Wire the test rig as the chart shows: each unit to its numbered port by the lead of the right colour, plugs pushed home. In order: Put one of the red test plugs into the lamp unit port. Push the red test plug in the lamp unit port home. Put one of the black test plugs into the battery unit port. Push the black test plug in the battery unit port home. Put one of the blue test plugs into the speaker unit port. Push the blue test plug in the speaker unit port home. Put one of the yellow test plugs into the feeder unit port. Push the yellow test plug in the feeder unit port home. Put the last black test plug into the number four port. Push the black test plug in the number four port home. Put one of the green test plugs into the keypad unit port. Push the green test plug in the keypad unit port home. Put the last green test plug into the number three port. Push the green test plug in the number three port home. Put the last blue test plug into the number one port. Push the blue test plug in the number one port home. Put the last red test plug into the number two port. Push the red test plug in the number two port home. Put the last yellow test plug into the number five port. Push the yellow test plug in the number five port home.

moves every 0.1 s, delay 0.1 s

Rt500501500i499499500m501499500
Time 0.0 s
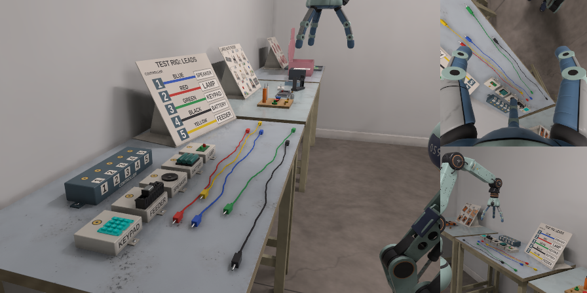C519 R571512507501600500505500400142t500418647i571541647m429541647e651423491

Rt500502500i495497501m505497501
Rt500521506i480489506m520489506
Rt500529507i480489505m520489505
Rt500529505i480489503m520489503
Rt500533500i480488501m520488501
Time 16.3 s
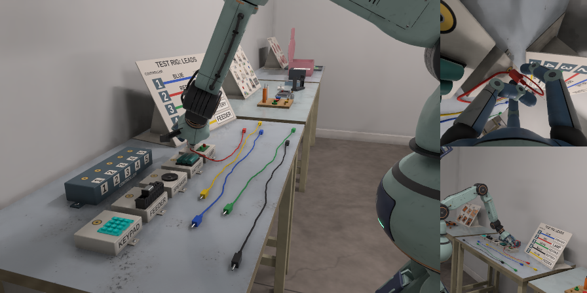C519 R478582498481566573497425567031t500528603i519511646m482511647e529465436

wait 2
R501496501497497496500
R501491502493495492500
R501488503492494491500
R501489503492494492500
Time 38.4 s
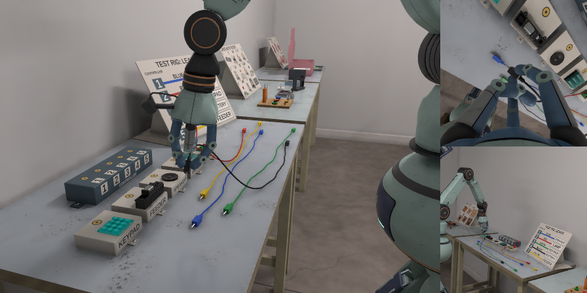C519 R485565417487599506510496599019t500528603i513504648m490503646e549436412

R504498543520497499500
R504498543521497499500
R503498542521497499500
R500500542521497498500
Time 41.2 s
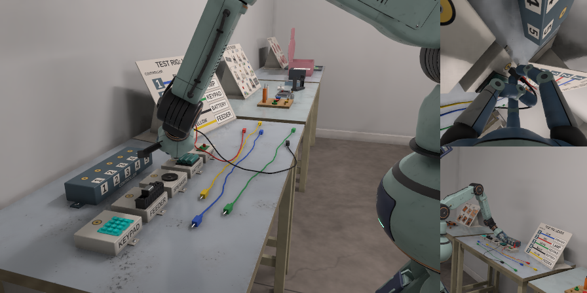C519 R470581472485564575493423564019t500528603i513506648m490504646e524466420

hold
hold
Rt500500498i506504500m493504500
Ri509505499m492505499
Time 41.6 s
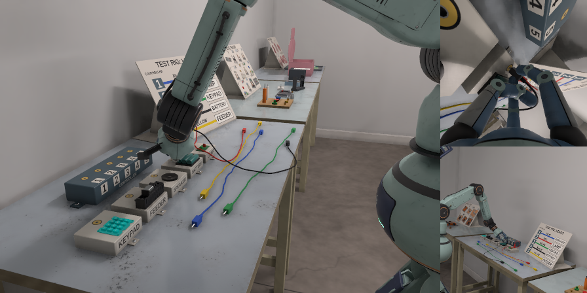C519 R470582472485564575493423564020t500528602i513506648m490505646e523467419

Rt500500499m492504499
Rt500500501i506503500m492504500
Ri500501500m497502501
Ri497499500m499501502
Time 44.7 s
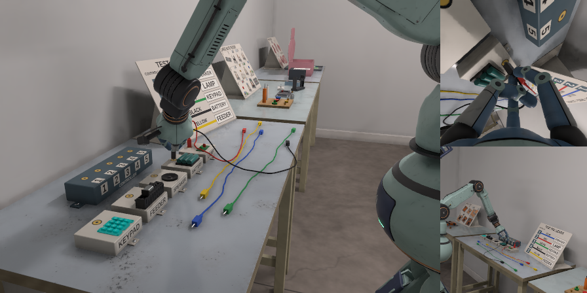C519 R470578473487576564485435575015t500528601i508504646m491504646e528460423

R500511499499500499500t500500502i495497497m507497497
R500513500i491493495m510493494
R500513501t500500499i487489491m514489491
R501510500i486488491m513487491
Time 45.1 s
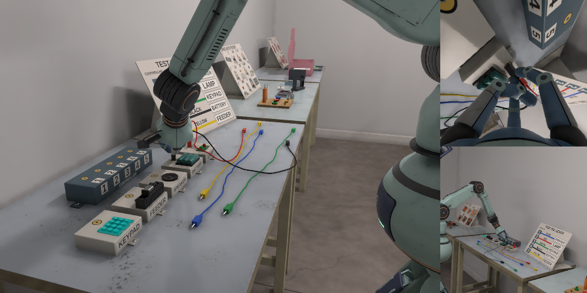C519 R470580473487576564485435575018t500528602i509507647m491507646e527462423

R501509500i486487490m513485490
R501506500i486486490m512484490
R501503501
R500501501
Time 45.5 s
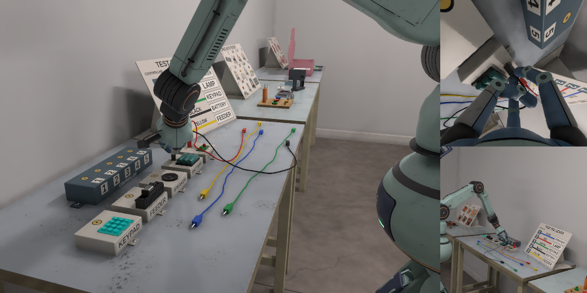C519 R470579473487576564485435574016t500528600i509504646m491504646e527462423

R500499500
hold
R501501499t500500502i493503499m507503499
Ri489507497m512507498
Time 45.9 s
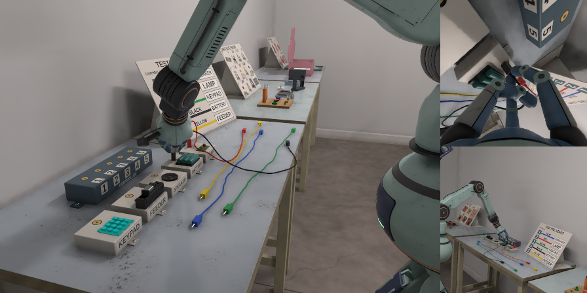C519 R469579474488576563485435575015t500528601i509499645m491499645e528461424

Rt500500499i485508495m516507496
Ri493507497m508507497
Ri506508499m494508499
Ri508505499m491503499
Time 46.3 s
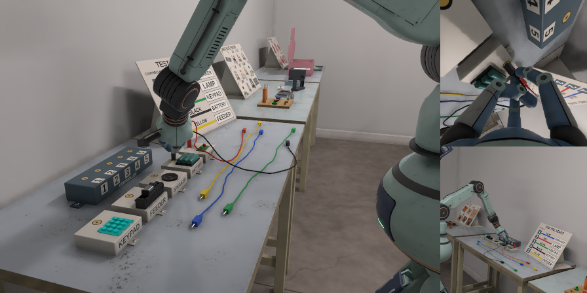C519 R470579473488577563485436575019t500528600i509508647m492509647e527461424

Rt500500501i511499499m487497499
Ri508498501m492497500
Rt500500502i502499501m498499500
Ri498500501m502501501
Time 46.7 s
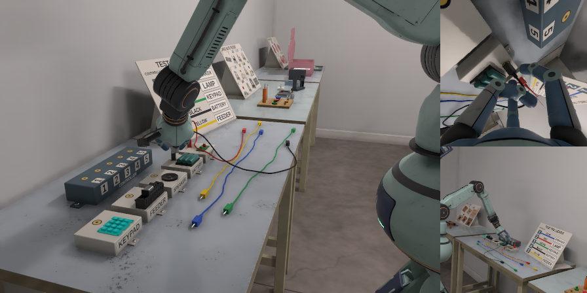C519 R470579473488577563485436575031t500528601i519509646m481508646e528461424

hold
Ri498500500
hold
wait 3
R501489495
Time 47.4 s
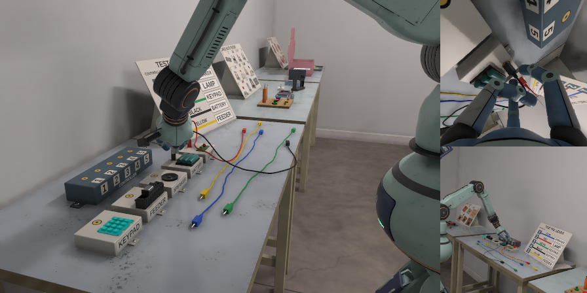C519 R470579473488577563485436575029t500528602i517509647m483509647e528461424

R502476490499501500500
R503465489492503501500
R504461489484505501500
R505462486477506501500
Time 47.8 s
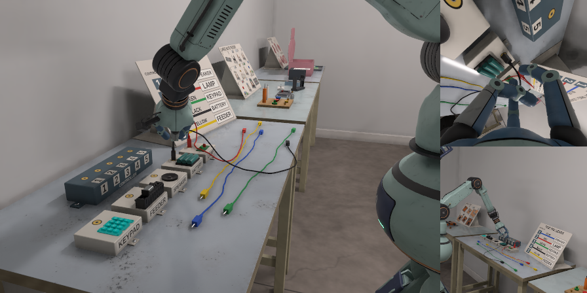C519 R471568469489581557488442580029t500528602i517509647m483509647e532454422

R507469480473507501500
R512484470472508501500
R516499461471508501500
R518507456471508502500
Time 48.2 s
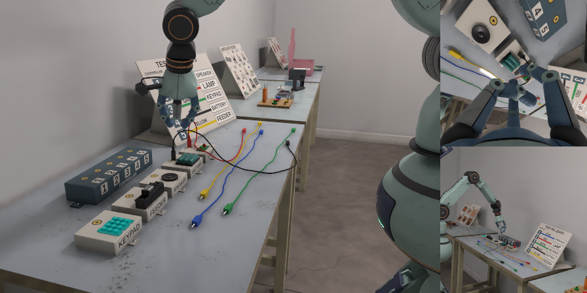C519 R475558458491597524499476597028t500528602i516509647m483509647e543443424

R519510456471508502500
R520513457470508501500
R520516458470508501500
R518520462472508501500
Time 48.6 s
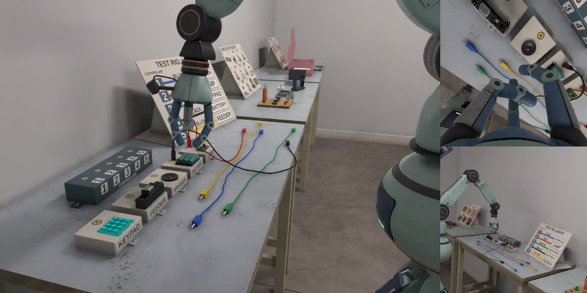C519 R483563437489598484511517598029t500528602i516509647m483509647e547440426

R516525467473508501500
R514530470474507501500
R513532473475507502500
R511529477478506502500
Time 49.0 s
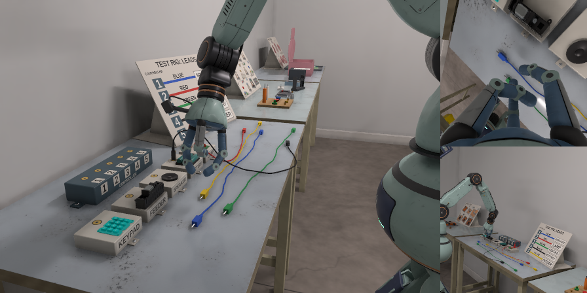C519 R489573422483585451520552583028t500528602i516509647m483509647e543445432

R509524482483505502500
R505515490490503501500
hold
hold
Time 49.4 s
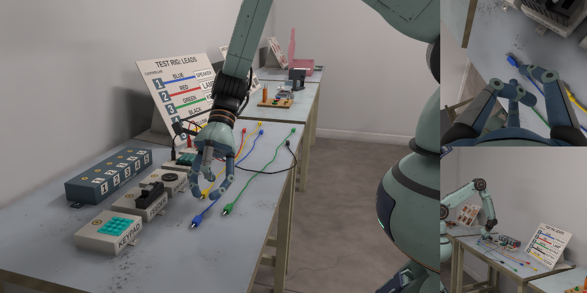C519 R492581416478574436524568570029t500528602i516509647m483509647e537456439

R501500500
hold
hold
R498503490
R495507481499501500500
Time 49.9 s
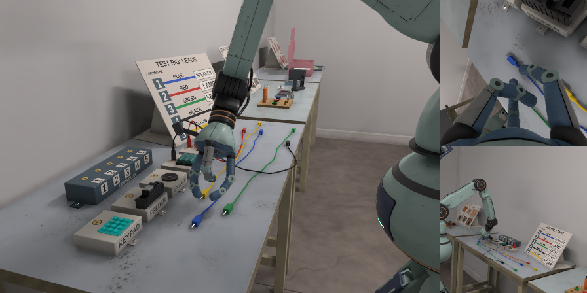C519 R492581415478573436524568570029t500528602i516509647m483509647e537456439

R494508478499502500500
R494508480500502500500
R496509486
R498510493
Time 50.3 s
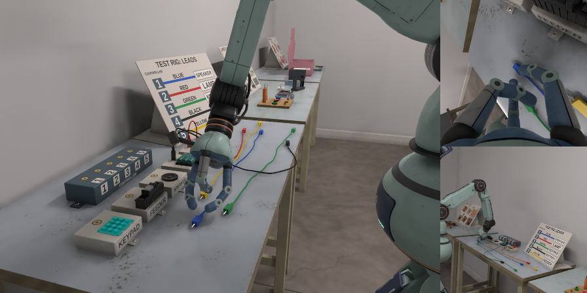C519 R490584407477573436525568569028t500528602i516509647m483509647e533458435

R499511498
R500510499
hold
R500502500
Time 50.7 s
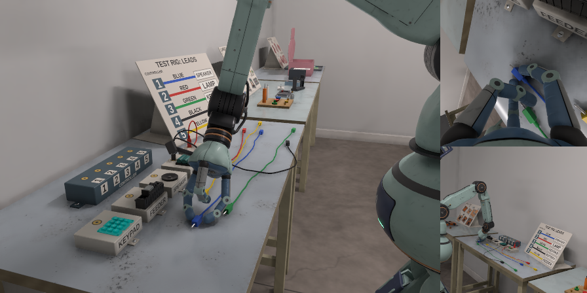C519 R489589405477573436525568569029t500528602i516509647m483509647e531461434

Rm500501500
hold
Ri501502500m501503500
R499500501m501504500
R499500502i501503501m501505500
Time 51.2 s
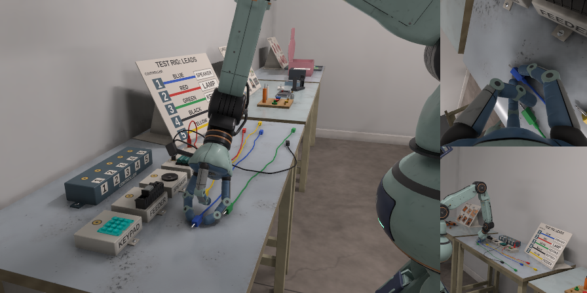C519 R489589405477573436525568569028t500528602i516509646m484509646e530462434

R499500502m500505501
Ri501503502m499504502
Ri501502502m498503502
Rm497502502
Ri493496500m507495500
Ri487492495m511492496
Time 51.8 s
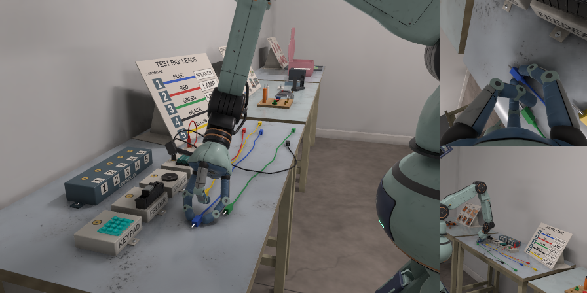C519 R489589406476573436525568569028t500528602i516510647m484510647e531462435

R500501499m510493496
Rm508496497
Ri492499497m509500497
hold
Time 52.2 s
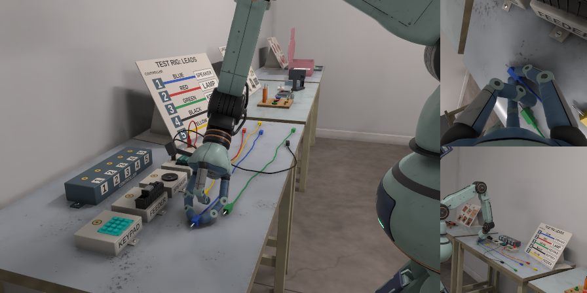C519 R489589406476573436525568569020t500528602i511504646m488504647e530462435

hold
Rt500500499m508499497
hold
hold
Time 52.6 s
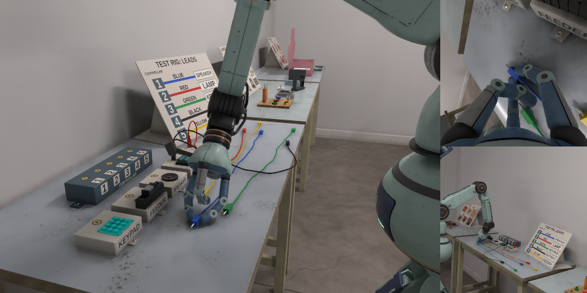C519 R489589406476573436525568569020t500528602i512504647m488505647e530462435

R497490491
R494481483501500500500
R494479483506499499500
R495482487511497499500
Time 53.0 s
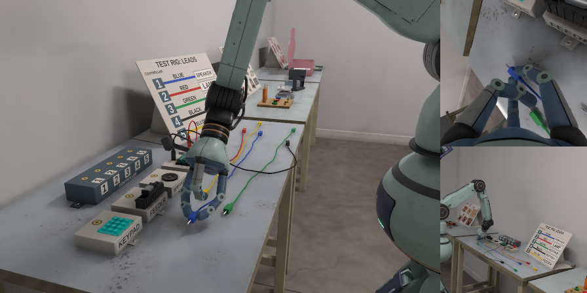C519 R487584401477574437525567570020t500528601i512504647m488505647e532458431

R497485491514496499500
R497486494517496498500
R497487499518496498500
R497487504518496499500
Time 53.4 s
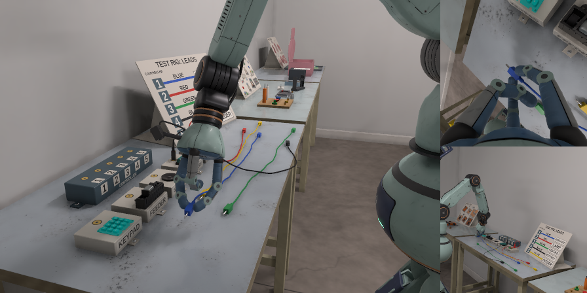C519 R486578398482587454522549584020t500528601i512504647m488505647e537448421

R496487511518495499500
R495488518518495498500
R496489521518496498500
R496489522518496498500
